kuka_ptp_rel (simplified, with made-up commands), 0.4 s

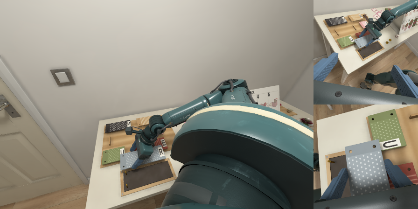R joints 40 82 -74 126 -112 36 -8, 356 -251 58, 32 43 -85, 80 -60 0, 75. L joints 48 35 -25 130 -85 87 0, 345 49 337, 3 -79 -61, -98 -15 14, 110. Torso joints 449. Base. Camera 83 -70 570, 50 -65 -57, -79 -61 0

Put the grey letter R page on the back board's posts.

R: PTP_REL {A1 -6.84, A2 5.49, A3 -3.31, A4 8.93, A5 -17.58, A6 -5.20, A7 13.49}
R: GRIP(65.3)
